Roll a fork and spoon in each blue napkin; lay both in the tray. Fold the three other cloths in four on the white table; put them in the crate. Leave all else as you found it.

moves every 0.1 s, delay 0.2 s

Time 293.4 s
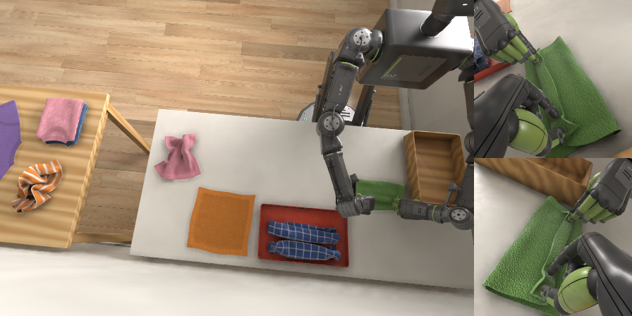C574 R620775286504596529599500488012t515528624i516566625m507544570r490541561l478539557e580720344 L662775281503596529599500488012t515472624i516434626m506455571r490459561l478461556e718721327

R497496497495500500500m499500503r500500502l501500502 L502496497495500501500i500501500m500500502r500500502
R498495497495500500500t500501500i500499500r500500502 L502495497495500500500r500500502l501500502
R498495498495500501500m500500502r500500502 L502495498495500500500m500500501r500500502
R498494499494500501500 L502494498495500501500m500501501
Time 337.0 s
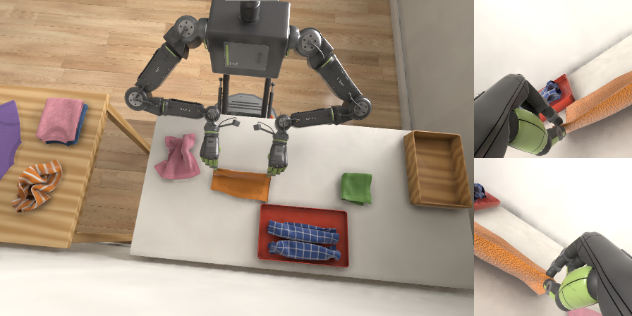C574 R473770319502582442491443419000t514541622i517558624m507545563r490543556l478542551e400732381 L529771310485582444510558581000t515466624i517452624m506455563r490457556l478458551e615734369

R500509511 L501509511
R500508510 L501508510
R500505507 L500505507
hold
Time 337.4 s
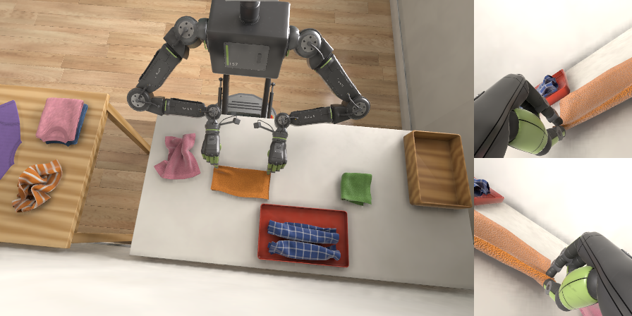C574 R473776324502582442491443419000t514541622i517558624m507545563r490543556l478542551e400737384 L530776315485581444510558581000t515466624i517452624m506455563r490457556l478458551e615738372

L500500501
R500499501
hold
Rt504524489i504473487 Lt503469487
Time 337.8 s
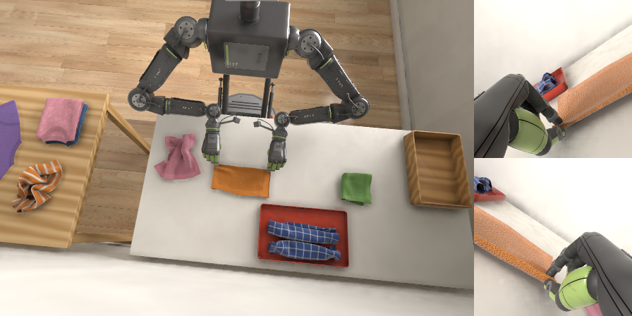C574 R473777325502582442491443419000t514541622i517558624m507545563r490543556l478542551e400737384 L530777316485581444510558581000t515466624i517452624m506455563r490457556l478458551e615738373

R500498501t503514494i503483492m500500502r500500502l500499501 L500497501500501500500t502480492i503518490m500500502r500501502l500501501
R501497500500501500500t501492501i499503499m500499503r500498506l501499503 L500496501t500501499i499490501m500501507r500501504l501501503
R501496500501501500500t500477502i497518501m500497509r500498505l501498507 L500496501501500500500t500516501i498478501m500501507r500503507l501502507
R501496500t499474502i496521501m500498508r500498507l500499504 L499496501502500500500t500519501i497473501m500500506r500502507l500501504
R500495501502500500500m500500506 L499495501503500500500i498477500m500500505r500501505
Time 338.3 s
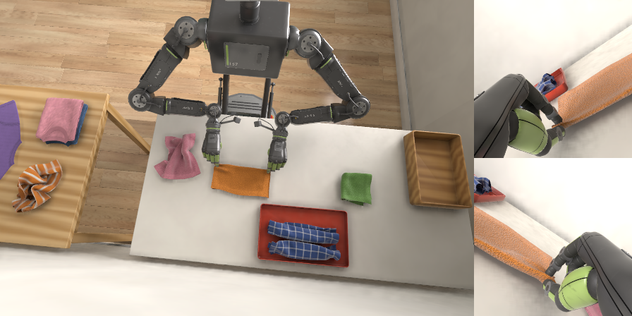C574 R474776325501582442490443419000t515538622i518559624m507544565r490541560l478541553e401737384 L530776316485582444510557581000t515466623i517448625m506456567r490458559l478459553e616738373

R500496502503500499500i500505500m500501503r500500502l500500502 L500495502503500500500t500506500i499489500m500501503l500500502
R499496502504500499500t500493501r500500502 L500495502503500500500t500502500i500497500m500500503r500500502
R499496502504500500500r500500501e498493497 L500495501504500500500m500500501
R500495502504500500500e499492496 L500495501504500499500l500500501
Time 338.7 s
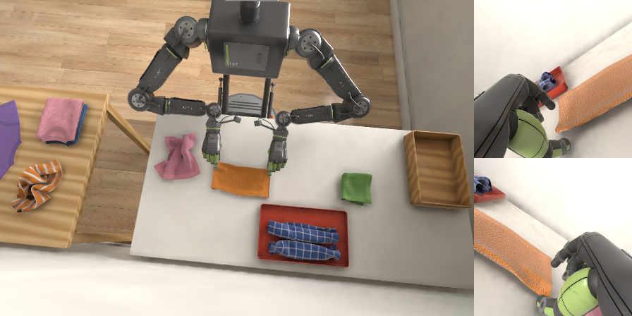C574 R474775326502584445489446417028t515517624i515578625m507543573r490540565l478540558e400736383 L530775317485584448510554584029t515484624i515422626m506457573r490460565l478460557e616736372

R501494502504500499500t500502500l501499501 L500494502505500499500
R500492503506500499500 L500492503505500500500
R500490504507500500500t500503500 L500490504506500500500
R500487505509500499500 L500488505509500499500l501501501
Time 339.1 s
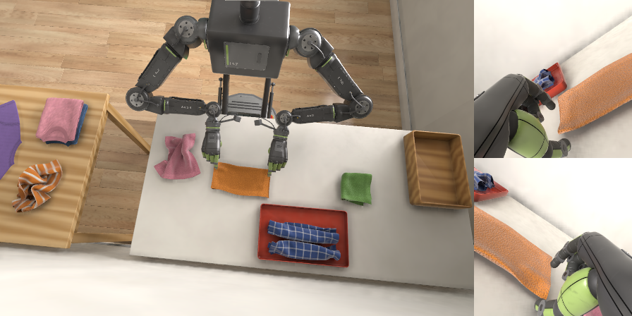C574 R474773326503587451489452413031t515514625i515577625m507543574r490540566l479539559e400734382 L530773317485587454511548587030t515484624i515422626m506457574r490460566l478460559e616734371

R500485505511500499500 L501485505511500498500e500484490
R500481503513500499500 L501482503514500498500e500480488
R500480502514500499500 L500480502514500499500e498480488
R500486501509500499500 L499486501509500499500
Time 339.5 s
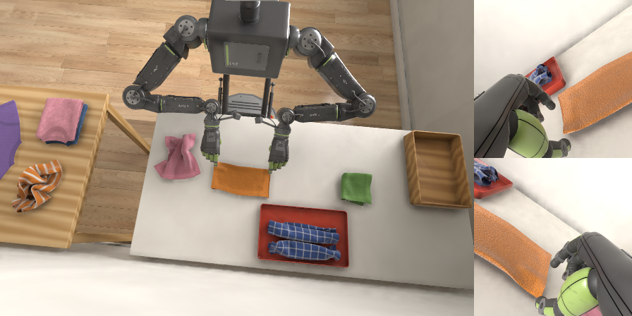C574 R474768328504593464489465407029t515516625i515577625m507543574r490540566l479539559e399729380 L530768320487593466512535593030t515484624i515422626m506457574r490460566l479461560e617730369

L500494502504500499500
R500499501501500500500 L500499501501500500500
L500499501
hold
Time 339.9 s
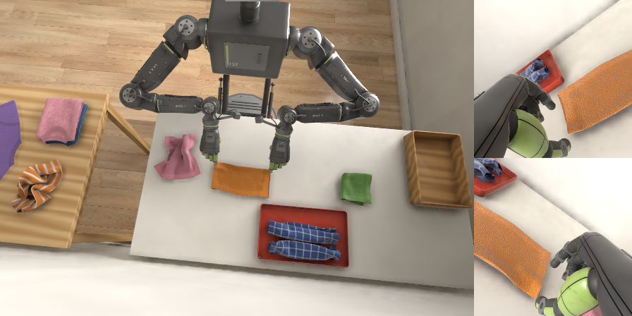C574 R474764329505597475488475404029t515516625i515577625m507543574r490540566l479539559e399724378 L530764320489597477512524596030t515484624i515422626m506457574r490460566l479461560e616724365

hold
hold
R499500501
L499500501
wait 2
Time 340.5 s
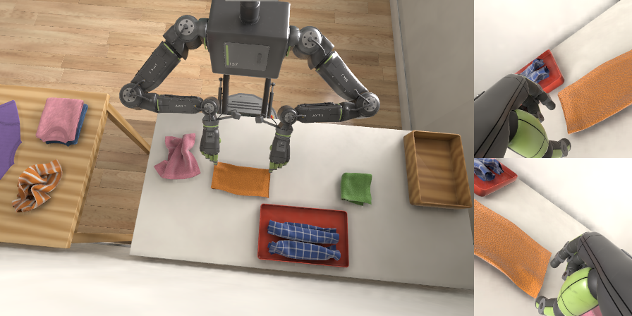C574 R474764329505597475488476404029t515516625i515577625m507543574r490540566l479539559e399724378 L530764320488597477512524596030t515484624i515422626m506457574r490460566l479461560e616724365

hold
R500499501500497500500 L499498498500503499500
R500498501500493501500 L498498495501508499500
R500497500500488503500 L498498492502512498500
R501497500500485504500e489487506 L498497491502516498500
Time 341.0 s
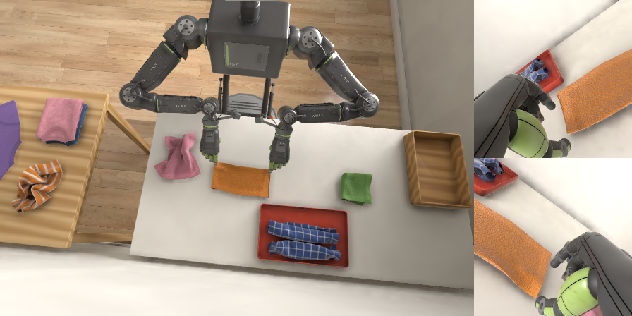C574 R474764329506597475490476403029t515516625i515577625m507543574r490540566l479539559e398724379 L530764320488597478514524596030t515484624i515422626m506457574r490460566l479461560e616724365

R501497500500484504500 L497496489502517498500
R502497500500483503500 L497497489502517498500
R501497499500483503500 L496497489502518497500
R501497499500483503500 L497497490502518497500
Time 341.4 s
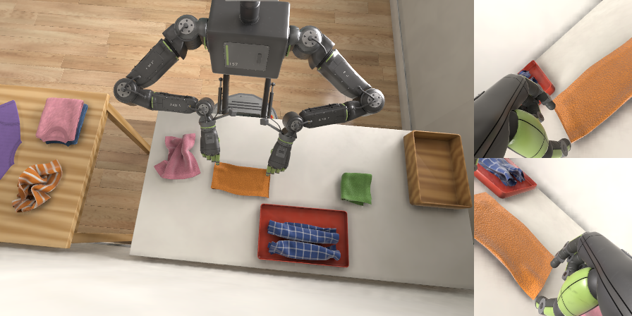C574 R475763329505597477514476404029t515516625i515577625m507543574r490540566l479539559e393719382 L529763315487598484538520590030t515484624i515422626m506457574r490460566l479461560e619719366

R501497500500483504500 L497497490502517498500
R501497500500484504500 L497497489502517498500
R502497500500484503500 L496497489502518498500
R503498500500484503500e496485501 L496497490501518498500
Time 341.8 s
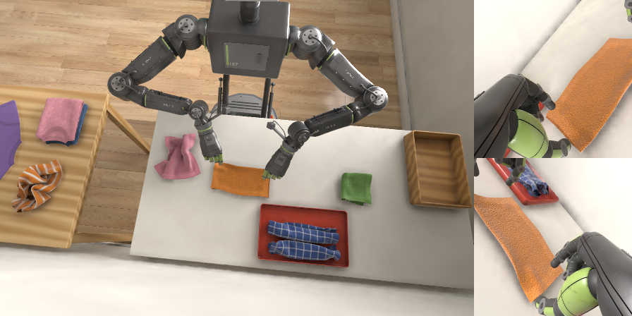C574 R475763328505598479539478411029t515516625i515577625m507543574r490540566l479539559e390714385 L527762311487599490560515578030t515484624i515422626m506457574r490460566l479461560e619714364

R503498499500484504500 L496498491501517497500
R503498499500483504500 L494499491502517497500
R504499499500483504500 L491499491501518498500e485495485
R505499499499484504500 L488500491500518497500
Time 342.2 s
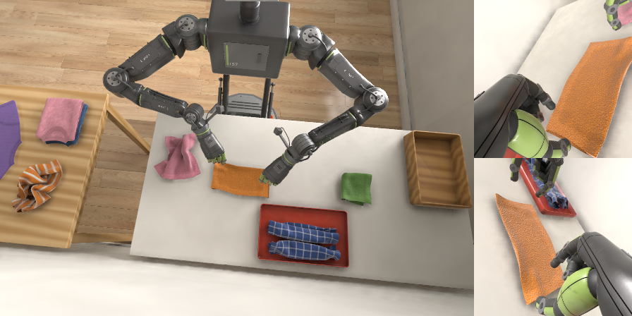C574 R476762328505598480558481421029t515516625i515577625m507543574r490540566l479539559e389710385 L526762306489599495577512563030t515484624i515422626m506457574r490460566l479461560e616712362

R507499498499484505500 L485501491500517497500
R507500498498484505500 L483502492500517497500
R508500498498484505500 L483502492500518497500
R509501498498484505500 L483502492500518497500
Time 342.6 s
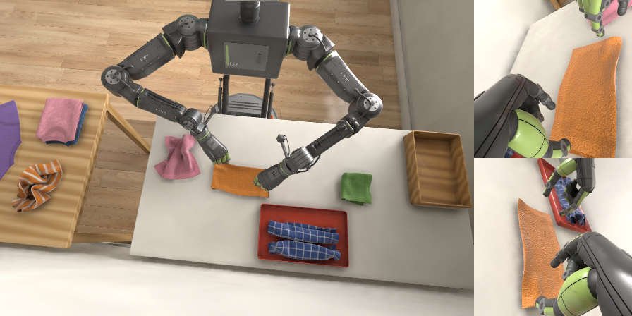C574 R478762327503598480577485437029t515516625i515577625m507543574r490540566l479539559e390705382 L521762302492600499591508541030t515484624i515422626m506457574r490460566l479461560e609711355

R510501497498484505500 L483502493499517498500
R510502497498484505500 L483503493499517498500
R510502497498484506500 L481503494500517497500
R511502497498485505500 L479504496500515497500
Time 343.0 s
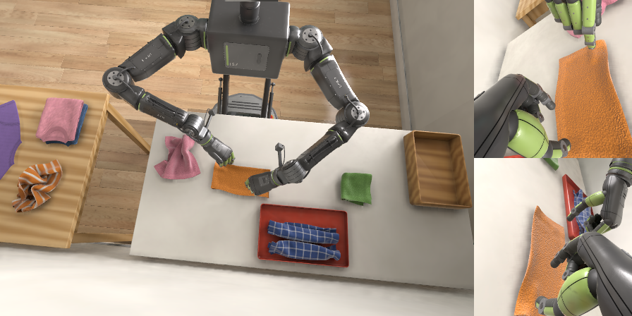C574 R482763325500598478590491458029t515516625i515577625m507543574r490540566l479539559e394701378 L513764299496600500599504516030t515484624i515422626m506457574r490460566l479461560e597714348

R516504495499488504500e517497485 L474505498499512499500
R522508493499491502500e523501481 L471507500499508500500e468503490
R525512492499493502500 L471510501500506500500
R523515493500495501500 L474512501500506500500
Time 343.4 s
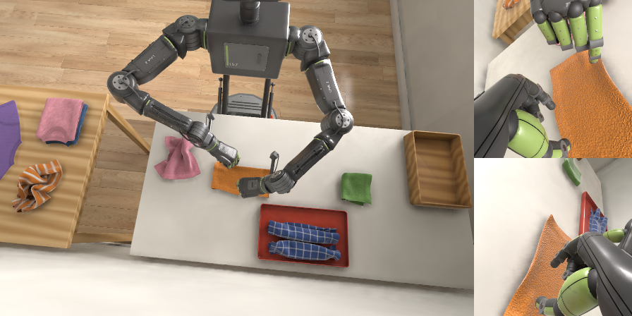C574 R488765322497597476598498480029t515516625i515577625m507543574r490540566l479539559e403699370 L502766297498600500600502492030t515484624i515422626m506457574r490460566l479461560e580716342

R514517496 L484516502
R505514499 L494514502
R501508501 L500508502499500500500
hold
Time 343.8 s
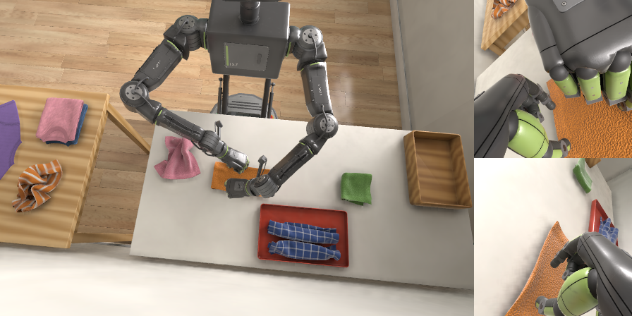C574 R496772319498597476599499486029t515516625i515577625m507543574r490540566l479539559e410703365 L493772297499600501599501486030t515484624i515422626m506457574r490460566l479461560e571719342

L501499501
hold
R500500501 L500500500
R500505501 L500505501
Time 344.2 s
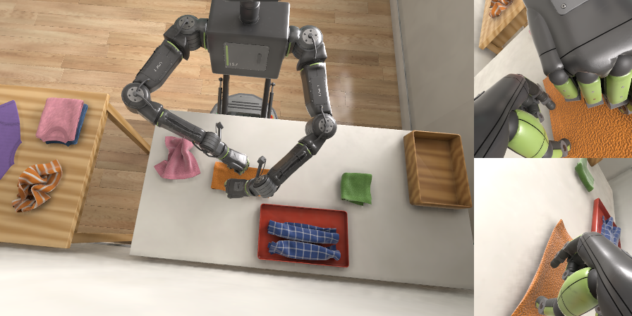C574 R496773319498597476599499485029t515516625i515577625m507543574r490540566l479539559e410703365 L493774297499600500599501485030t515484624i515422626m506457574r490460566l479461560e572719342

R500509501500500501500 L501509502
R500508501 L501508501
R500505500 L501505501
R500503500 L500504501
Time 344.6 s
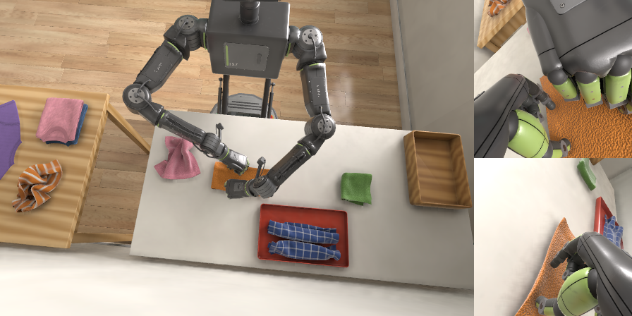C574 R496776319497597476599499485029t515516625i515577625m507543574r490540566l479539559e410705365 L493777297499600500599501485029t515484624i515422626m506457574r490460566l479461560e571721342

R500503500 L500504501
R500503500
R500503500 Lt500499500
R500503500 L501504501
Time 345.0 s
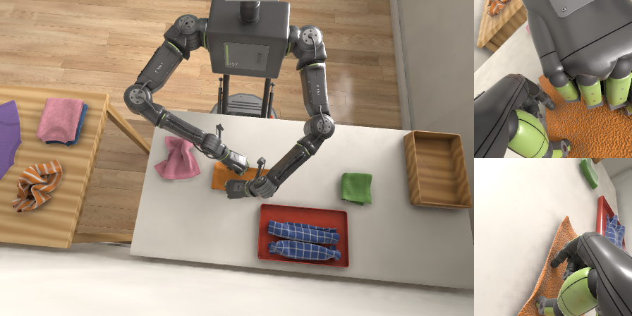C574 R496778319497597476599499485029t515516625i515577625m507543574r490540566l479539559e411706364 L493777297498600500599502486030t515484624i515423626m506457574r490460566l479461560e571722342

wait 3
Ri499501500 Lt500498500i500500499
hold
hold
Lt499498500
Rt500505500i500496501 Lt500494500i500504501
Ri500495500 Lt500495500
Ri500495500 Lt500495500
Rt501505500i501493500 Lt500495500i500505500
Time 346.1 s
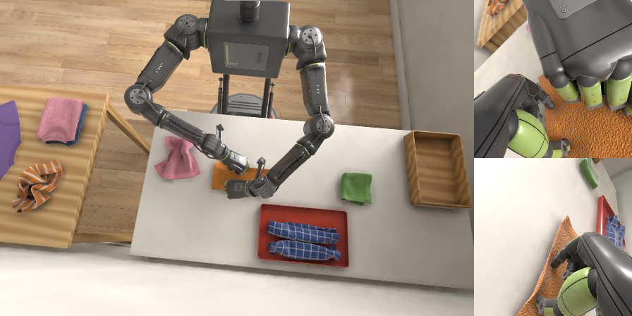C574 R496778319497597476599499485029t515516625i514577625m507543574r490540566l479539559e411706364 L493778297499600500599501486029t515484624i515423625m506457574r490460566l479461560e571722342

Rt501505500 L501504501501500499500i500506500
R500503501t501505500i501493500 Lt500495500
Rt501506500i500493500 Lt500495500i500506500
Rt501506500i500492500 Lt500495500i500507500
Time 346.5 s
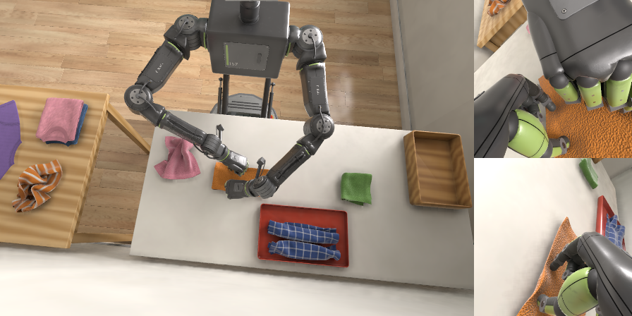C574 R496778318497597476599499485023t514519625i515572626m507543574r490540566l479539559e411706364 L493778297499600500599501486024t515480625i515426626m506457574r490460566l479461560e570722342

Rt501507499i501492499 Lt500494500i500507500
Rt501507499i501491499 Li500508499
Ri501491499 Lt500494499i501509499
R499503501t501505500 Lt500493499
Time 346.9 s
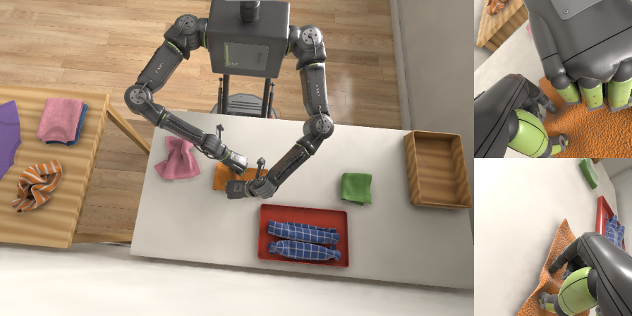C574 R496778318497597476599499485017t514523625i515566626m507543574r490540566l479539559e411706364 L493777297499600501599501486019t515477625i515430626m506457574r490460566l479461560e570722342

Rt501504500i501492499 L501503501i501506500
R499504501500500500500t501505500i501492499 Li500505500
Rt501505500 L501504502t500495500i500505500
Rt502506500 Li501506500
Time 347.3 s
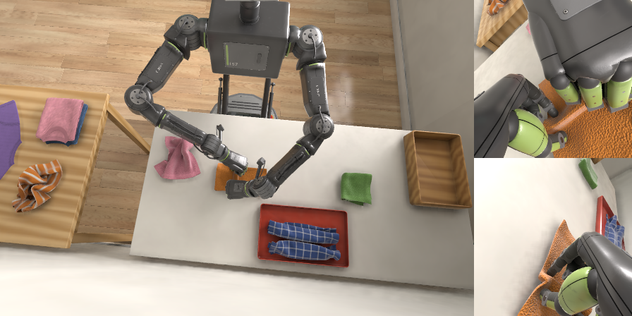C574 R496778318497597475599499486008t514528624i516559626m507543574r490540566l479539559e411706364 L493777297499600501599501486009t515472624i516438626m506457574r490460566l479461560e570721342

R498503502t501506500i500499500 Lt501494500i501506500
Rt501507500 L501504501t501493499i500502499
Rt502508499 Lt501494499
R500504501t502508499 Lt502485496i503515495m500500499r500500499l500500499
